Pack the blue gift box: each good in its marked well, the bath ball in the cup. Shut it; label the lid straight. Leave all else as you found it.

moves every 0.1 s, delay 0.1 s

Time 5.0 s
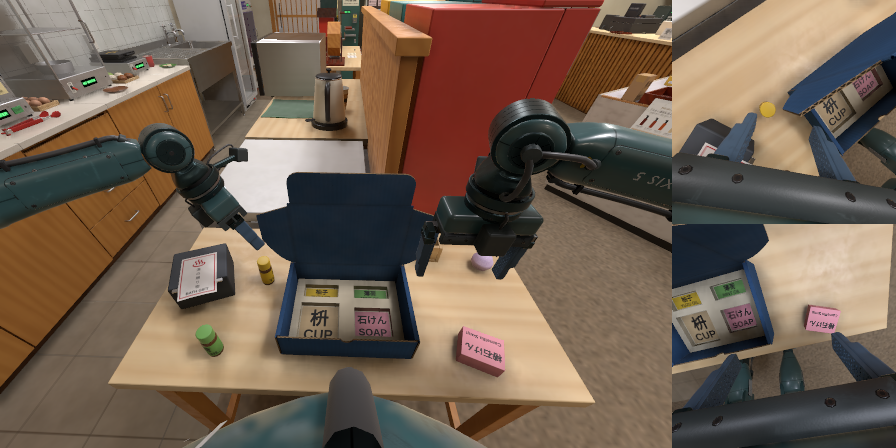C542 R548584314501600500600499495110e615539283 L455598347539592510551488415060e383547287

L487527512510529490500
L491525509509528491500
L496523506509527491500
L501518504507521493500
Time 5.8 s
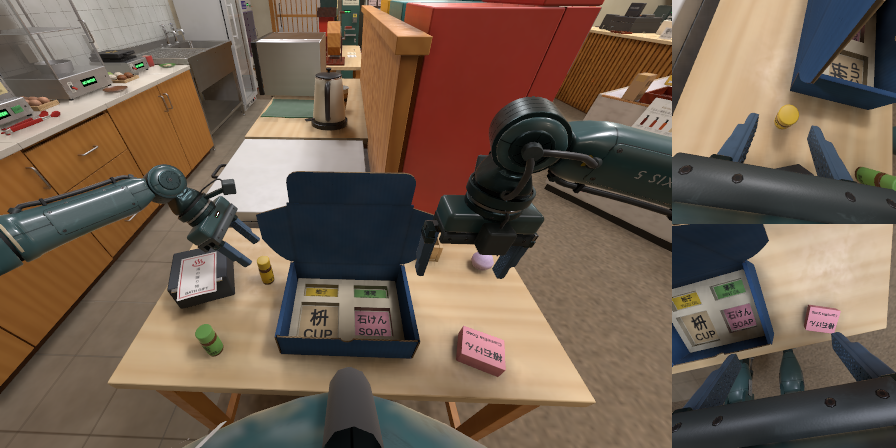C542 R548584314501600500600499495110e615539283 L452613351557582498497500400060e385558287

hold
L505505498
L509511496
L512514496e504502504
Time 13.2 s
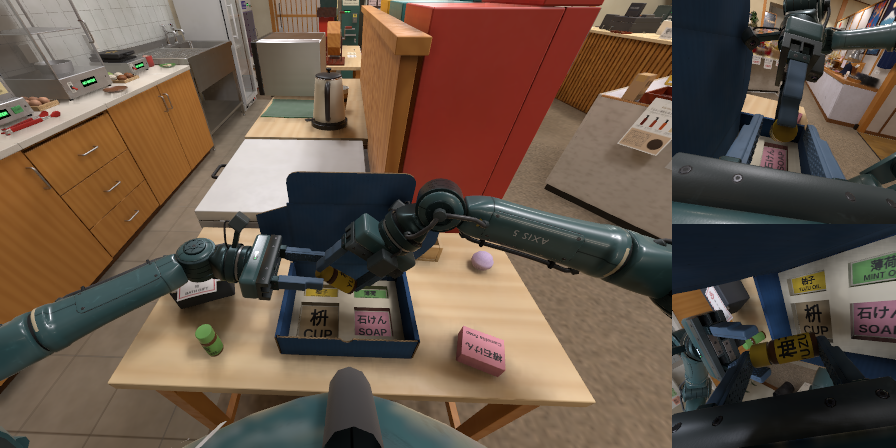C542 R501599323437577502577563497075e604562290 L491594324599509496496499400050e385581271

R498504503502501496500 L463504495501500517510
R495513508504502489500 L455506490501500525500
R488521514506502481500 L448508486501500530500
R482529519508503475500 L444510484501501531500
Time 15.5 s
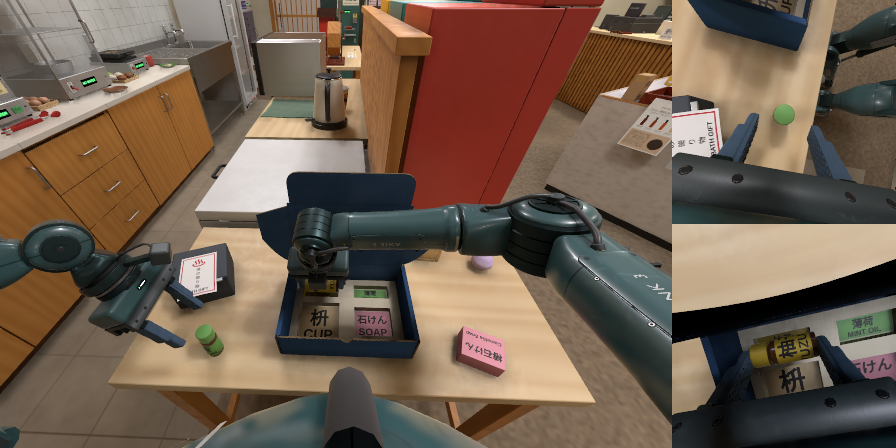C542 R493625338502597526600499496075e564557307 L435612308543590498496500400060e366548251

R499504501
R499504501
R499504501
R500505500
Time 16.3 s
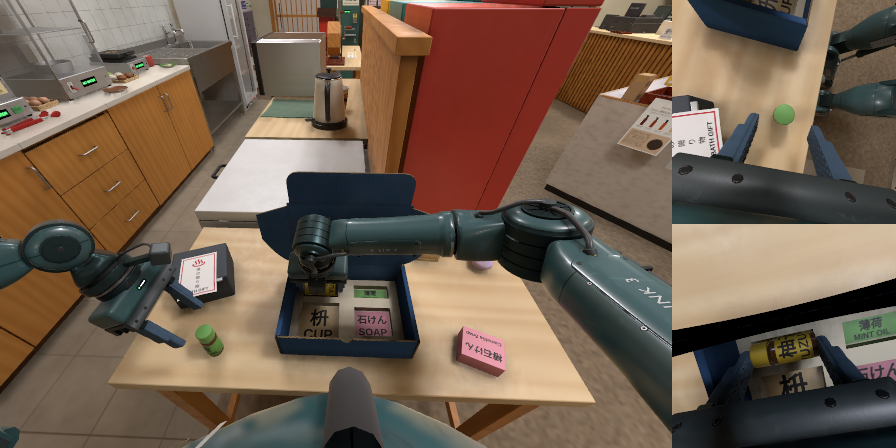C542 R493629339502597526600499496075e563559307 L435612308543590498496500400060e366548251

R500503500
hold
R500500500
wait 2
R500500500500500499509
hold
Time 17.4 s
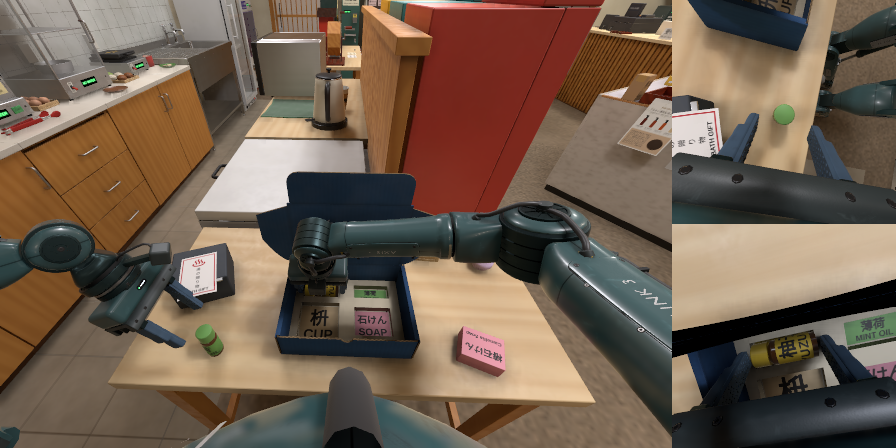C542 R493630339503597526600498496084e562559307 L435612308543590498496500400060e366548251

hold
L504507500
L509513499
L510516499
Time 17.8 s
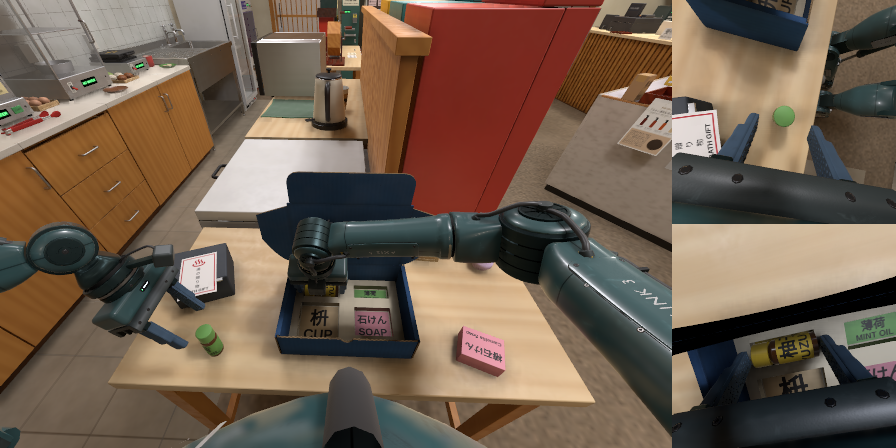C542 R493630339503597526600498496084e562559307 L437614308543590498496500400060e367550252

L509516499500500501500
L508516500
L506514500
L503508500
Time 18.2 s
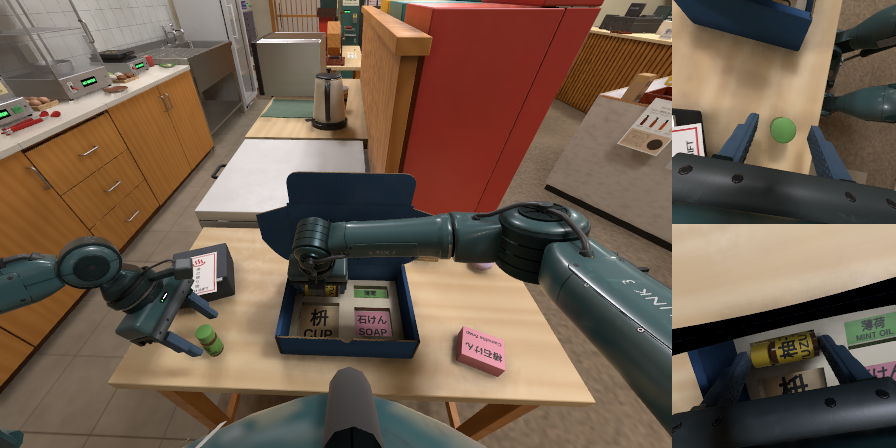C542 R493630339503597526600498496084e562559307 L440621308542591498496500400060e368554255

hold
hold
L500500500500500500465
hold
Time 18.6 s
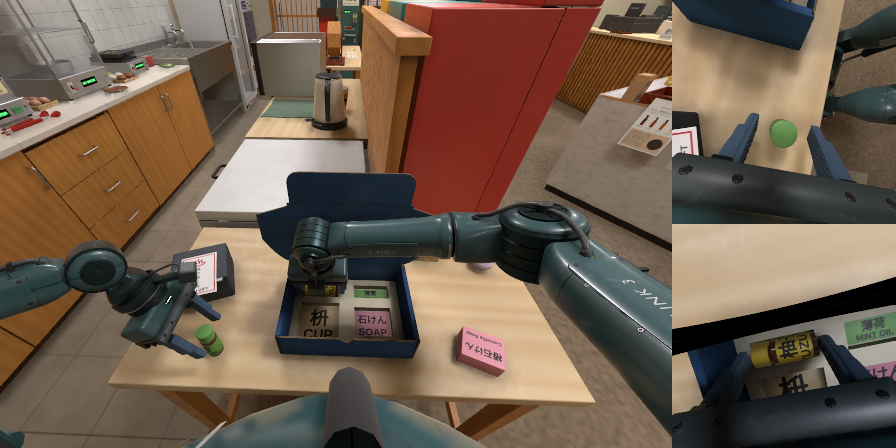C542 R493630339503597526600498496084e562559307 L441622307542591498496500400054e368554255

hold
hold
hold
hold
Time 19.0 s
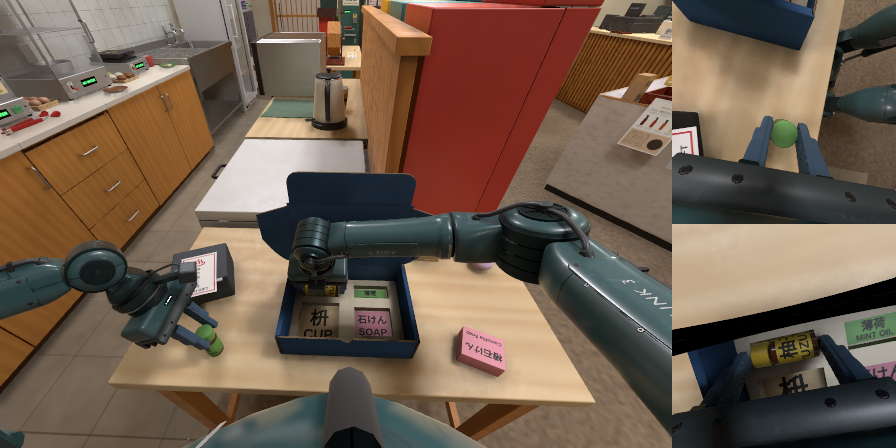C542 R493630339503597526600498496084e562559307 L441622308542591498496500400028e368554255

hold
L500500500500500500496
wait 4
R500487497 L501488500500500499500
R500474493 L504476501500500496500
R501467491500500502500 L515466506500500487500
R503465491498499505516 L528461511499500478500
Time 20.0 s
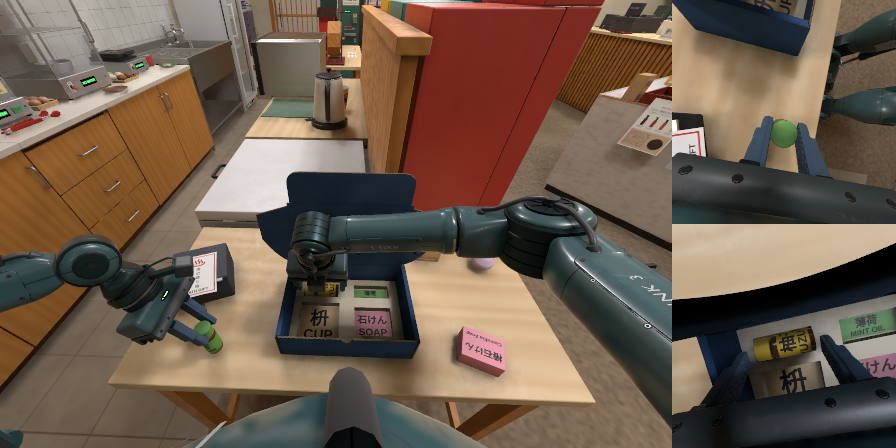C542 R493623337502597526600499496084e565555308 L442615308546589498496500400028e367552254

R511459492496499510500 L538460515499500475500e503505510
R519452490495498515500 L543463517499500475500e506511517
R526448489495498517500 L546473518499500478500
R529448489495498517500 L549485519499500481500
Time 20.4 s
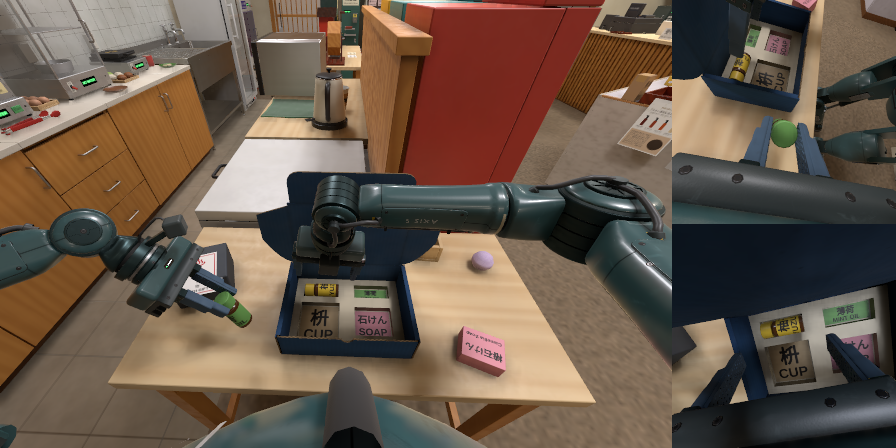C542 R498604333485597521599516498100e583548304 L459599314574567496495500400028e370557261

R527457489495498515500 L553492519500500481500
R525470488495498515500 L555494517500499479500
R517487487493497519500 L554496512499499480500
R509499487492497524500 L550498508499499483500e527531519
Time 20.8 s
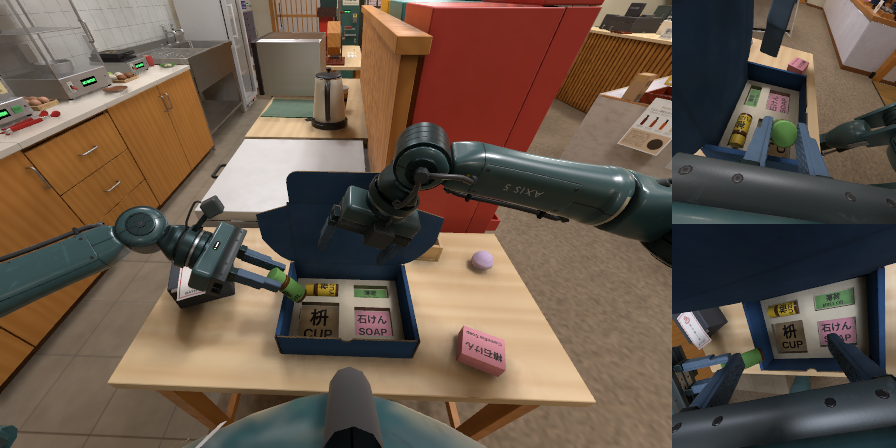C542 R510587327461591513592539499100e603549294 L482595322591542496495500400028e380572272

R501505491493497522500 L539499504500500488500
R497506495495498516500 L526501501500500492500
R496504498497499509500 L513501500
hold
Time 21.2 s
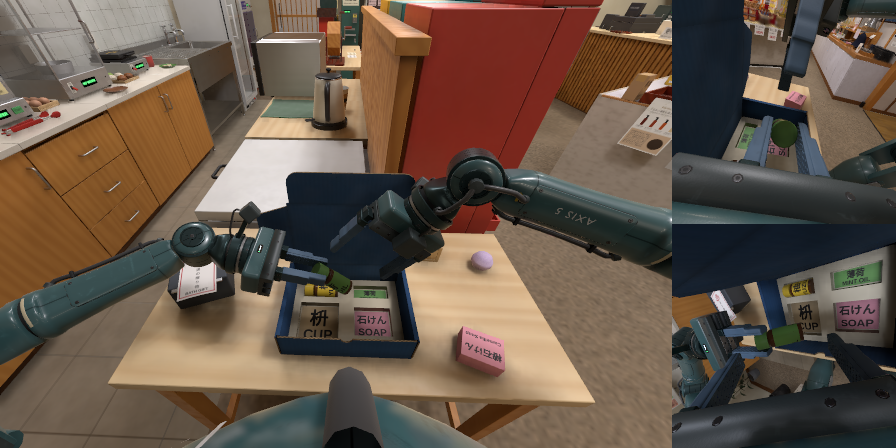C542 R510590323437577503577563497100e610558286 L497595323596526495495500400028e388581277

hold
hold
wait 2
R499500500
R499500499 L499500500
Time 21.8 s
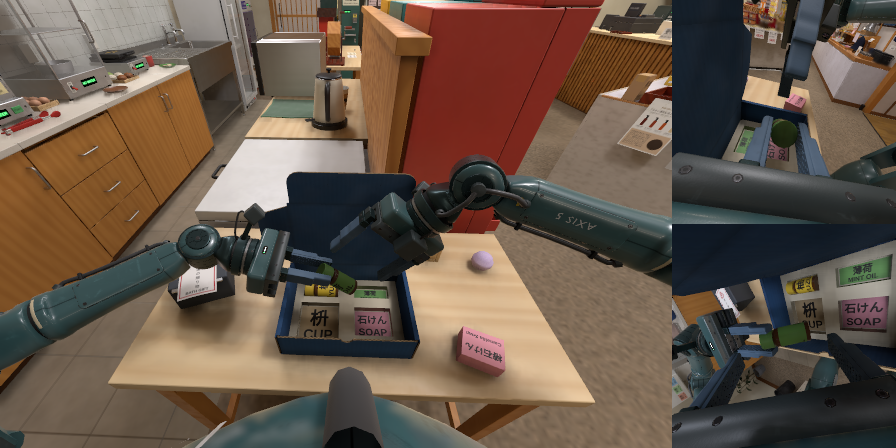C542 R510590324436577503577564497100e610558286 L497595323596526495495500400028e388580277

hold
hold
hold
R495507499
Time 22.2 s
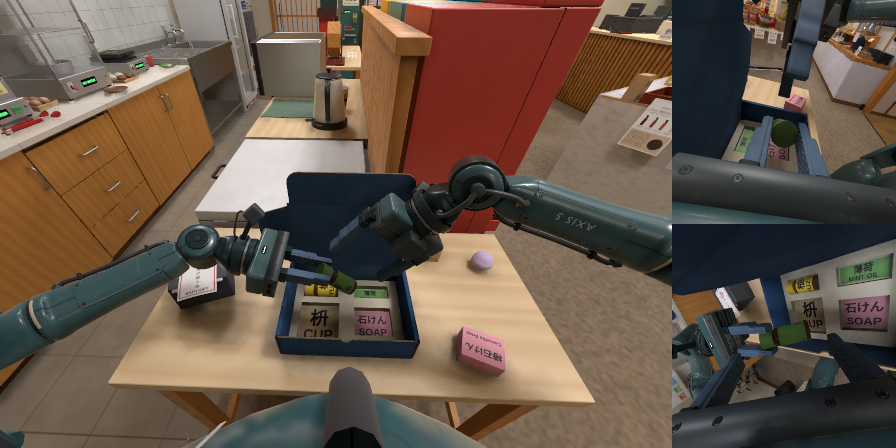C542 R509590323436577503577564497100e610558286 L497595323596526495495500400028e388580276

R489514499500500501500
R486517499
R486516499
R487515500
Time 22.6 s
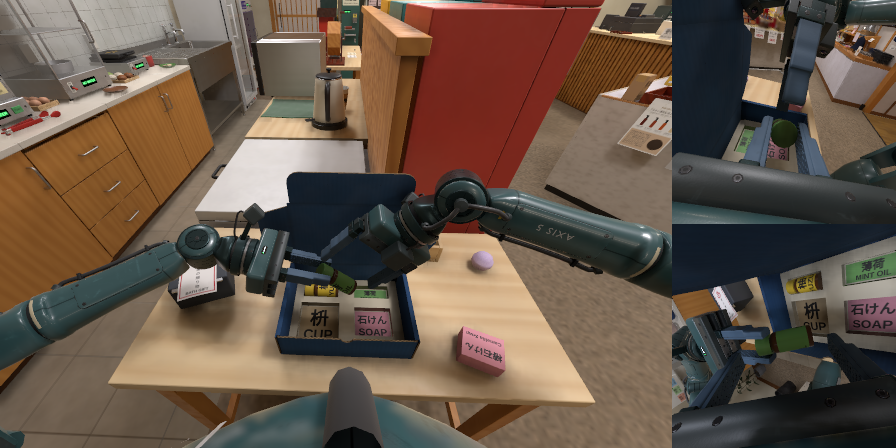C542 R504596323435576503576565497100e606562288 L497595323596526495495500400028e388580276

R489514500
R493508500
hold
hold
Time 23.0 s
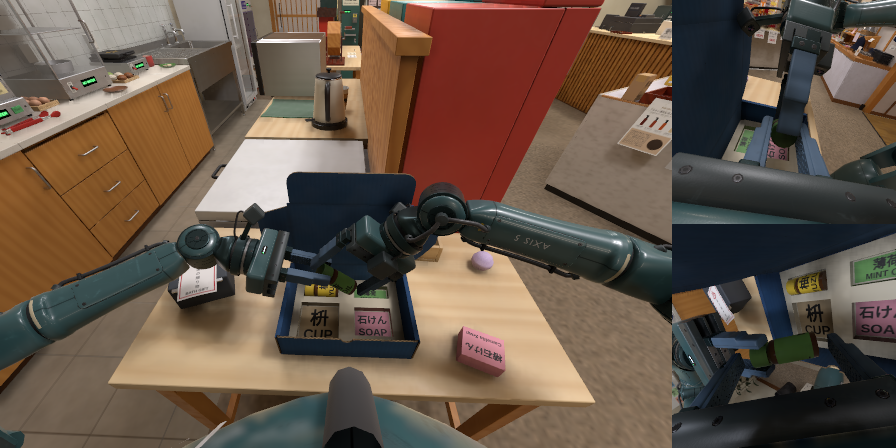C542 R501600323435576503576565497100e604564289 L497595323596526495495500400028e388580276

R500500500500500500473
hold
hold
hold
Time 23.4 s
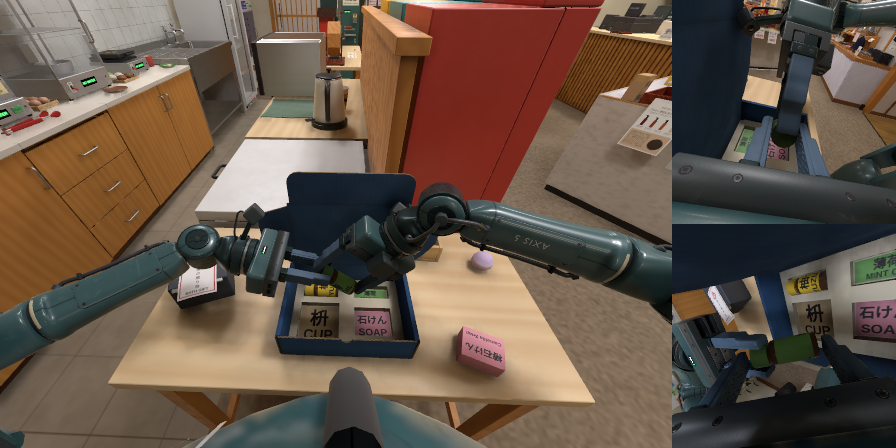C542 R501600323435576503576565497078e604564289 L497595323596526495495500400028e388580276

hold
hold
hold
R500500500500500500497
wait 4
L500500500500500500522
hold
hold
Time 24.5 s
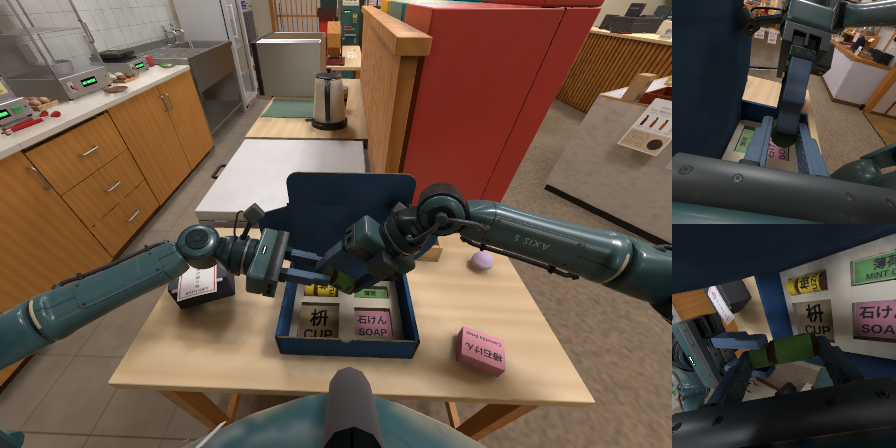C542 R501600323435576503576565497075e604564289 L497595323596526495495500400034e388580276

hold
hold
hold
R505504503501501496500 L493498500
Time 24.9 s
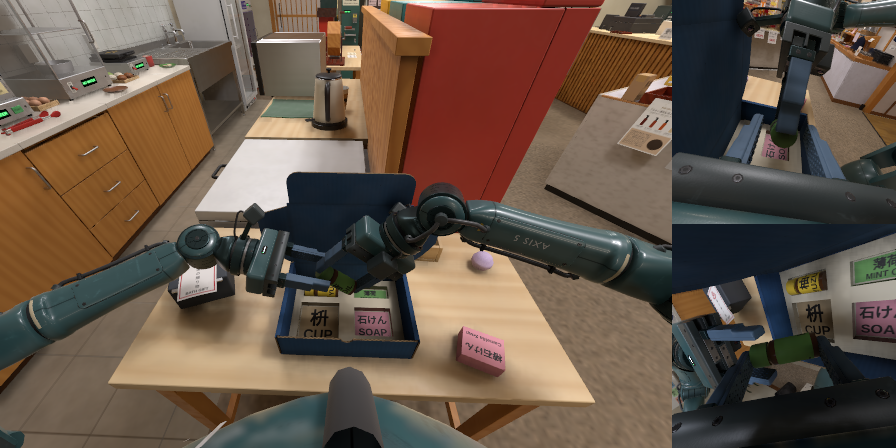C542 R501600323435576503576565497075e604564289 L497595323596526495495500400050e388580276

R512514508504502489500 L481495501
R520522513506502481500 L468491504500500502480
R527526517508503473500 L457487509501500508500
R530527519510504468500 L450484515501500513500e480467495
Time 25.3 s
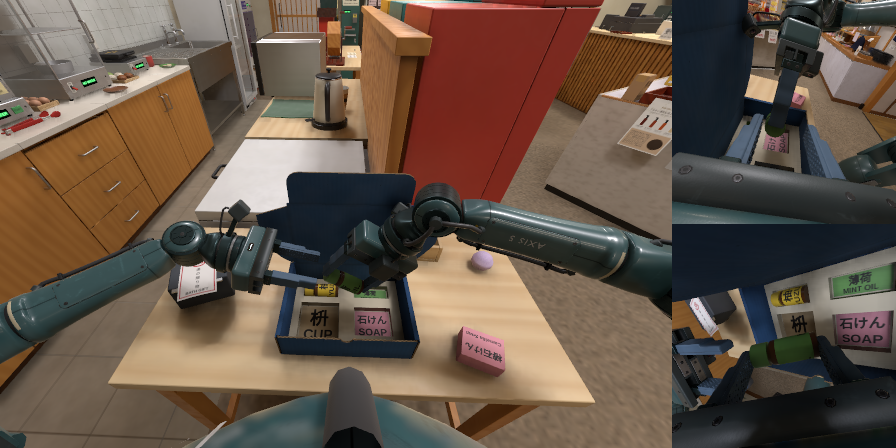C542 R507607327452587509588548499075e601560293 L487593324596529496496500400044e381575272

R530526520510504467500 L448482519501500515500e484467499
R525523517508503472500 L450482523500500514500e491475502
R515518511506503479500 L453482528500500511500e497482506
R507517507504502488500 L463487532500500511500
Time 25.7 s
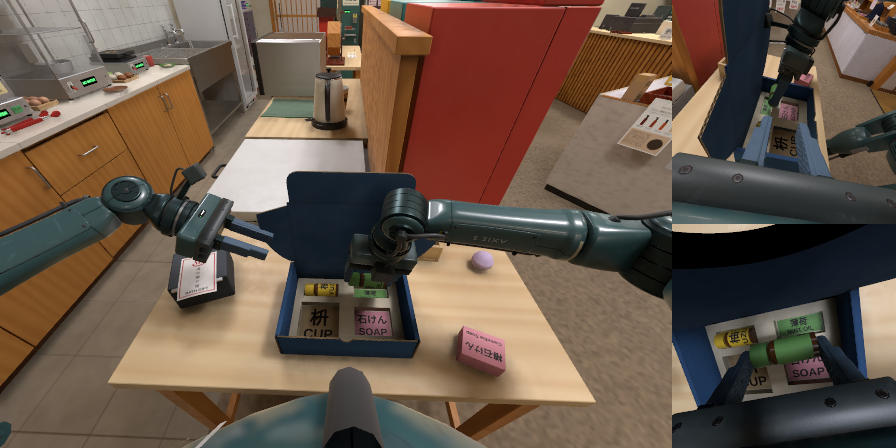C542 R519617335495597523600506497075e592556299 L465585333588548496496500400030e377563273

R502521506502501495500 L477496535501501515500
R501519504 L492506532501501517500
R500509502 L502512522501500516500
L505511511501500511500
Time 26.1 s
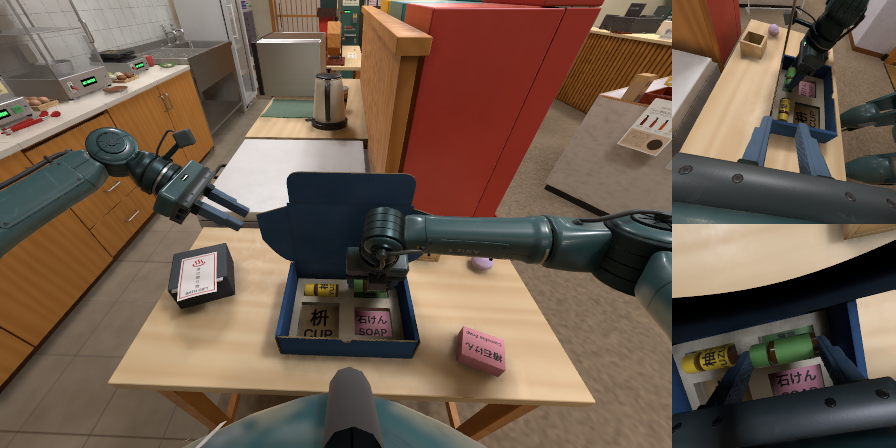C542 R520624337503597526600498495075e589558300 L456584347575566496495500400030e383561284

L503505504
hold
hold
hold
hold
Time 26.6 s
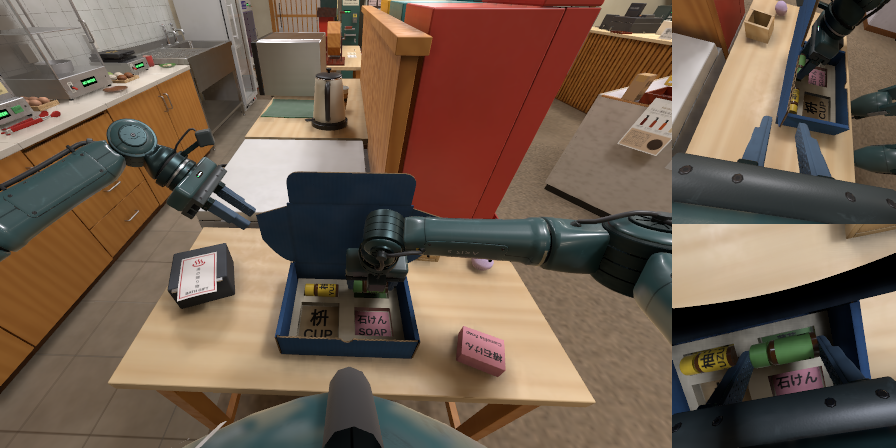C542 R520624337502597526600499496075e589558300 L457586349571571497495500400030e384560285

hold
L501500500
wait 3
R501501500
R503502501
R503504501
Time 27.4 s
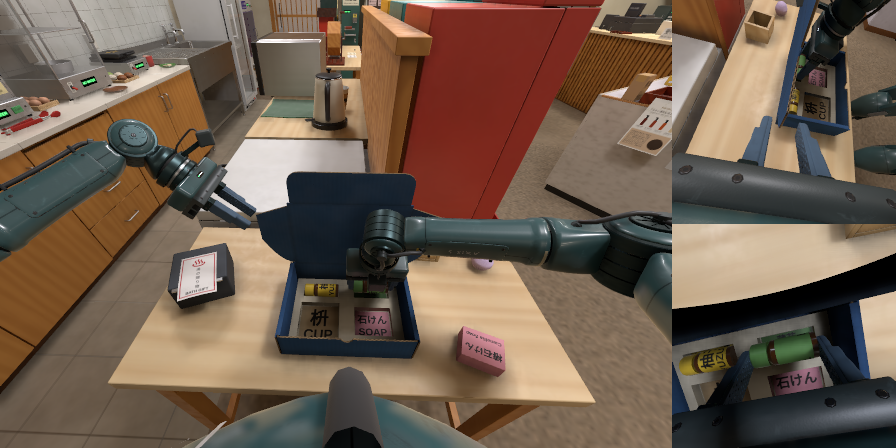C542 R521625337502597526600499496075e589559300 L458586349571570497495500400030e384560286

R503505501
R502505500
R500505500
R500506500
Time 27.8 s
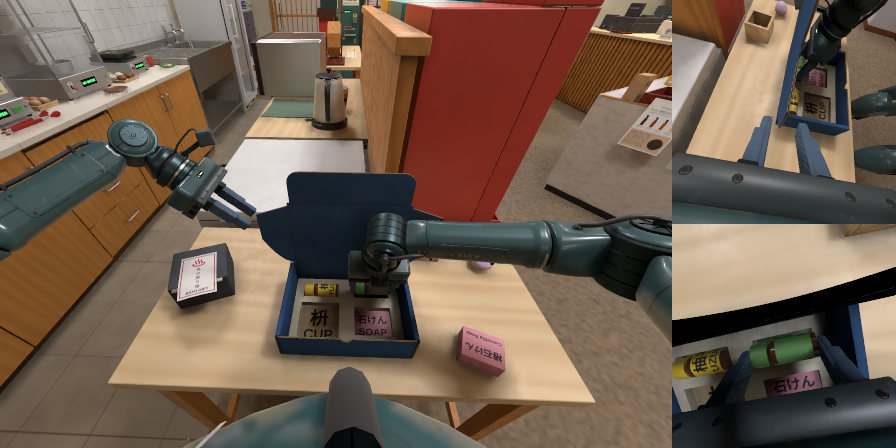C542 R521627337502597526600499496075e590560300 L458586349571570497495500400030e384560286

R500506500
R500506500
R500506500
R500504500
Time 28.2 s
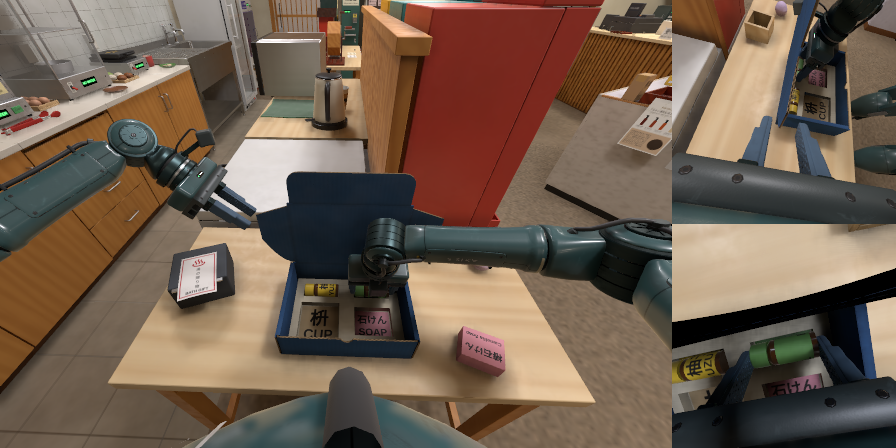C542 R521630337502597526600499496075e589561299 L458586349571570497495500400030e384560286

hold
hold
R500500500500500500509
hold
hold
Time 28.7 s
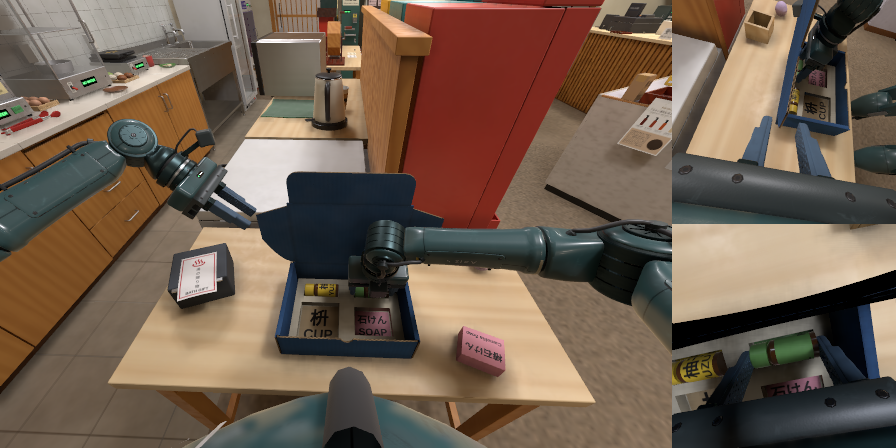C542 R521630337502597526600499496084e589561299 L458586349571570497495500400030e384560286

hold
hold
hold
R499488497
R499475493
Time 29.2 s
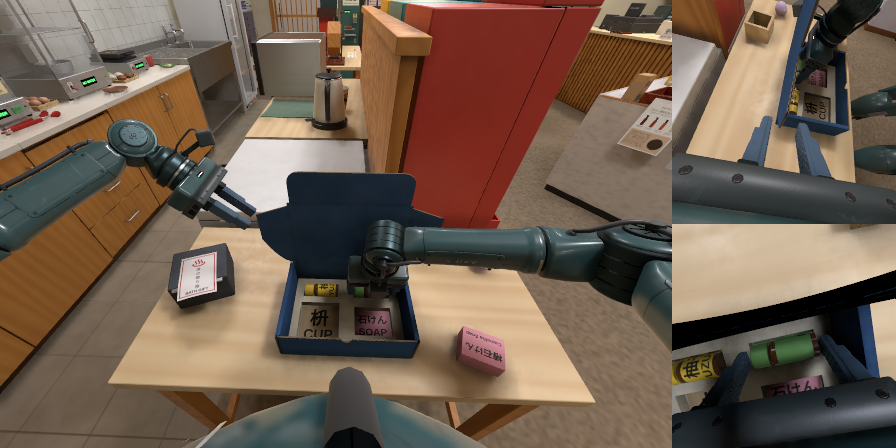C542 R521628337502597526600499496084e590560299 L458586349571570497495500400030e384560285

R501467491500502500500
R505466491500504500526
R515467491500508500500
R528468491500511500500
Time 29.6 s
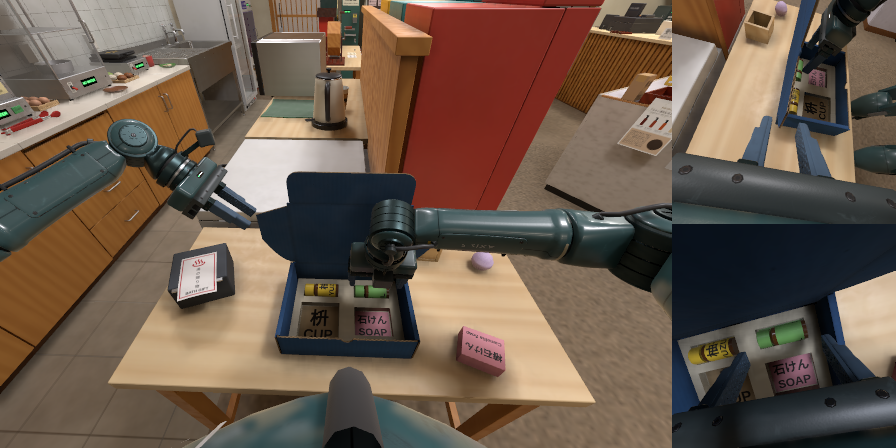C542 R524614333504597526599499489096e594554299 L458586349571570497495500400030e385560285

R543472491500512501500
R554477492499513501500
R560483494499512500500
R562487496499512500500
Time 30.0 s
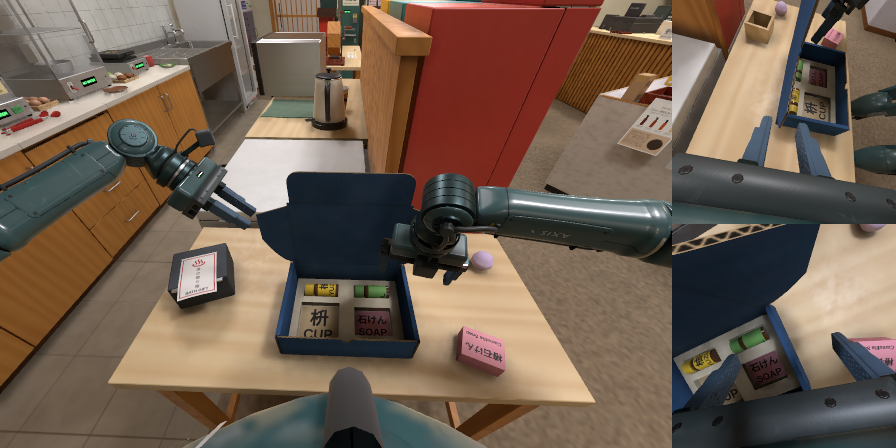C542 R545604329507597524596500471110e611548287 L458586349571570497495500400030e384560286

R562488500500514500500e535490461
R561488505500517500500e527490465
R554489514499523500500e516492478
R545490522499528500500 L500501500
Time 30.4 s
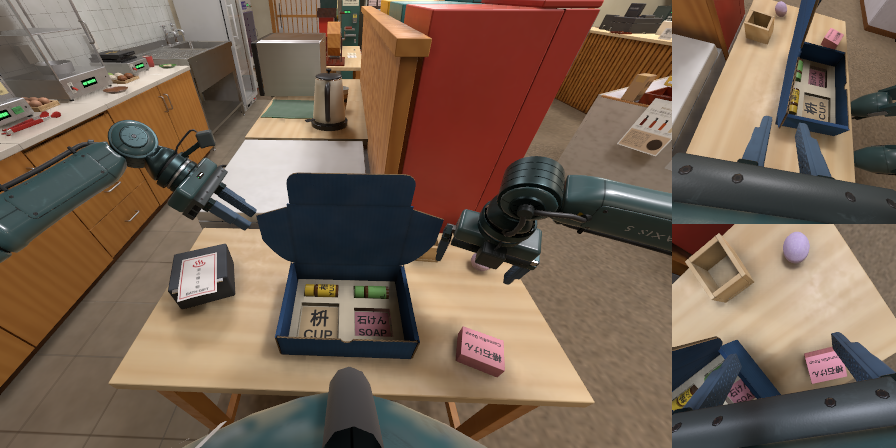C542 R571599331512597521585501447110e623545273 L458586349571570497495500400030e384561286

R528492530499531501500
R511494537499533501500
R497498543499534501500
R488502547499533500500
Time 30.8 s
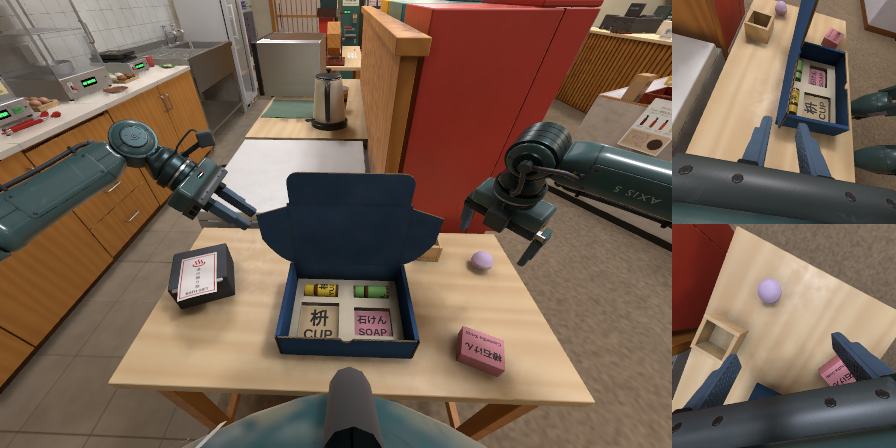C542 R578596346519598512550501413110e616544282 L458586349571571497495500400030e384561286

R477509549499527500500
R467516548500520500500
R460523543500513500500
R459528537501509500500
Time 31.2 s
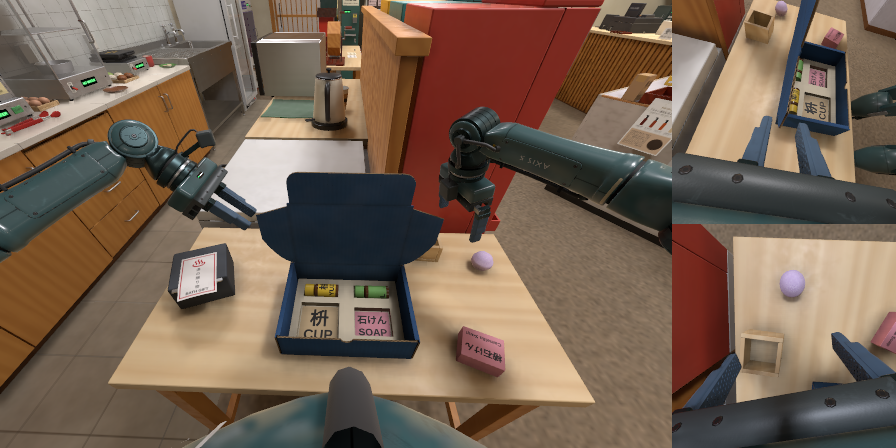C542 R567602366521598504519499402110e593547300 L458586349571571497495500400030e384561285

R466531529501512500500
R476531520500516500500
R487525511500517501500
R494518504501514501500
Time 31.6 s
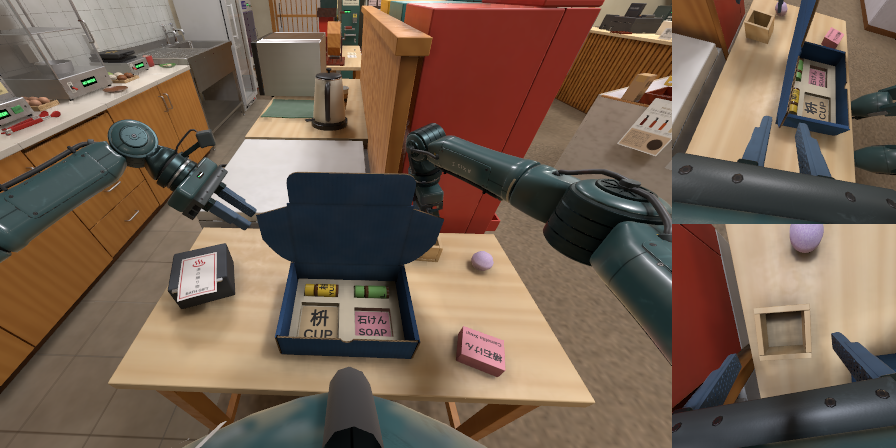C542 R556614375521598499497499400110e573552307 L458586349571571497495500400030e385561285

R499509501501508500500
hold
hold
hold
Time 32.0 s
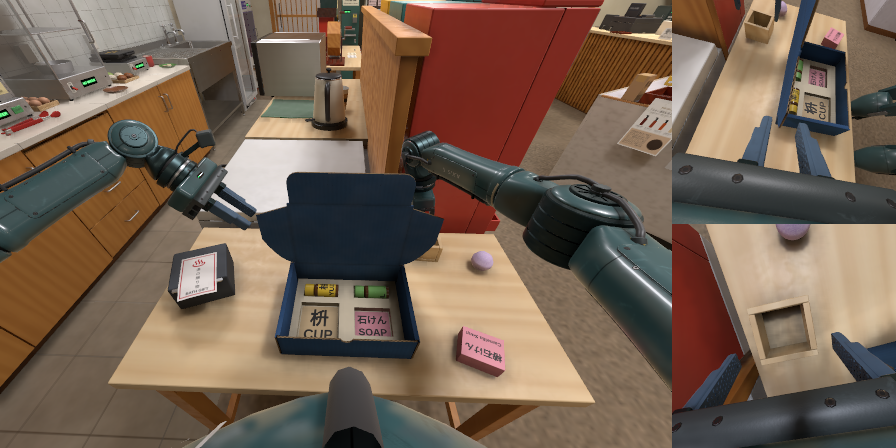C542 R556616376521598498490500400110e571553307 L458586349571570497495500400030e384561285

R505506499500501500500
R511511497500502500500
R512516497500502500500
R509517498
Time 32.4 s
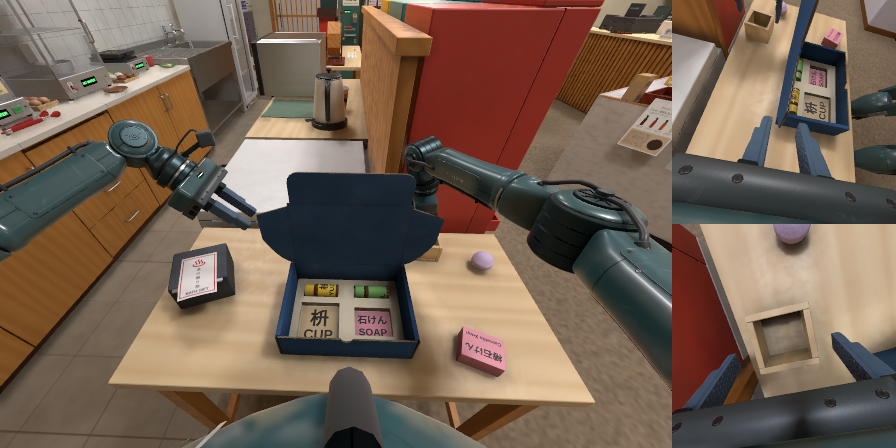C542 R560620375521598498488500401110e573555306 L458586349571570497495500400030e384561285

R506518498500501500500
R504516499
R502510500
hold
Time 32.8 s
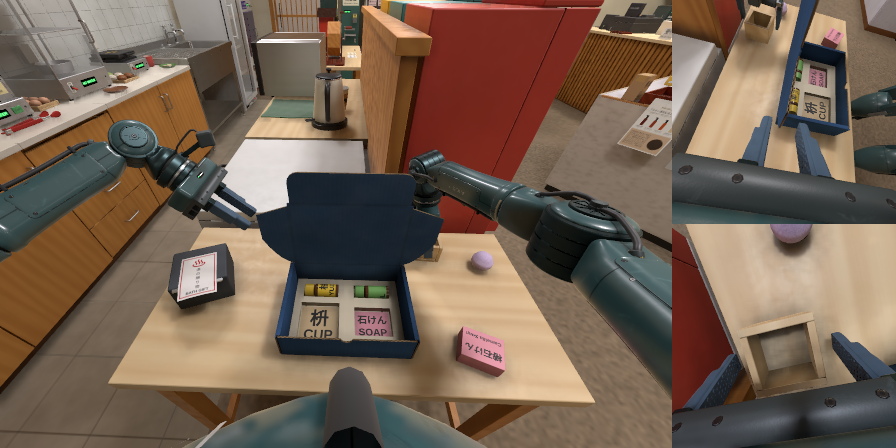C542 R561626374521598497487500401110e573558306 L458586349571570497495500400030e384561285

hold
R500500500500500500469
hold
hold
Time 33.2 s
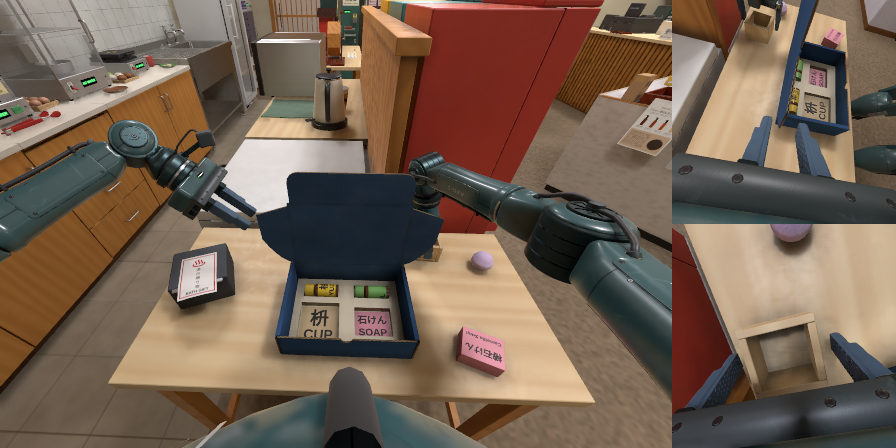C542 R562627374521598497487500401097e573559306 L458586349571570497495500400030e384561285

hold
hold
hold
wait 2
R500488500
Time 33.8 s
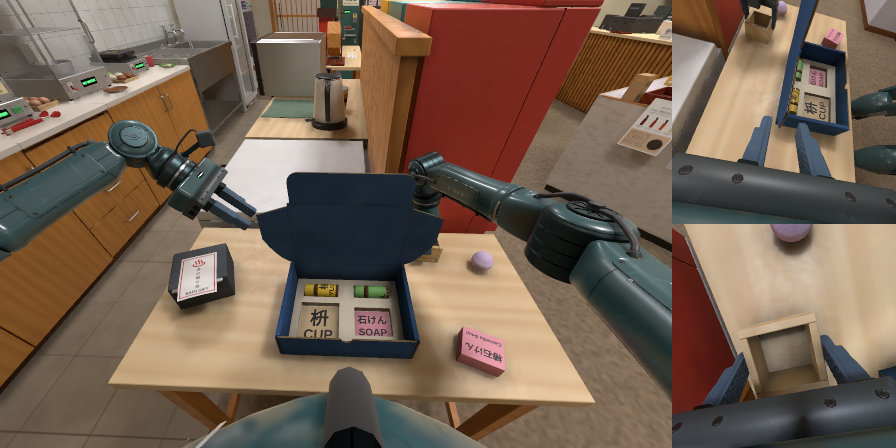C542 R562627374521598497487500401081e573559306 L458586349571570497495500400030e384561285

R503476497
R512468487500499500500
R523468476
R532468466500499500500
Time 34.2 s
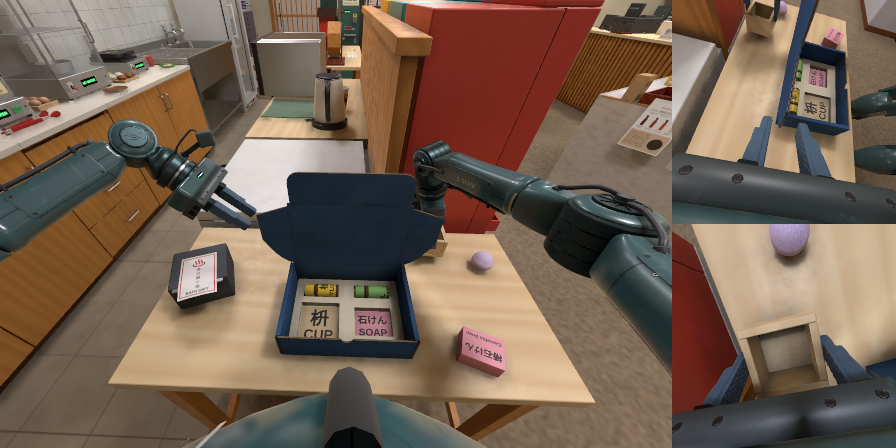C542 R565617370521598498488500401081e586553302 L458586349571570497495500400030e385561285

R535468459
R531470453500499500500
R523472448
R508478444
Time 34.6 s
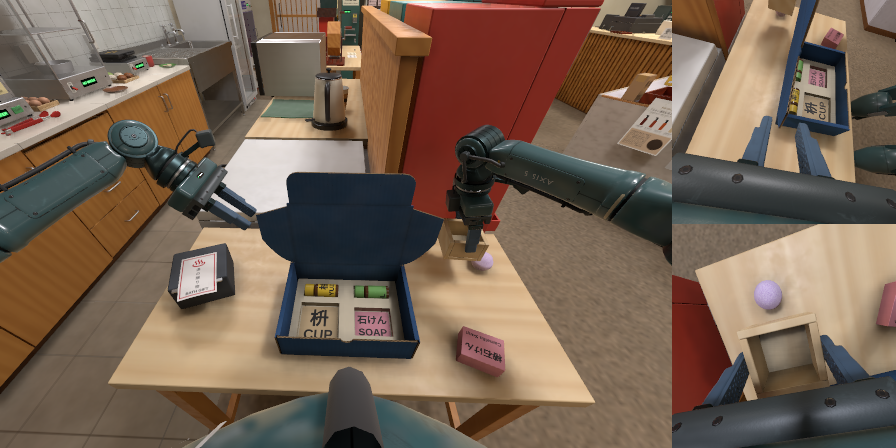C542 R578604352521598499490501401081e610548288 L458586349571570497495500400030e384561285

R492483443499500499500
R474491449499499499500
R458497458
R446501469e484501518
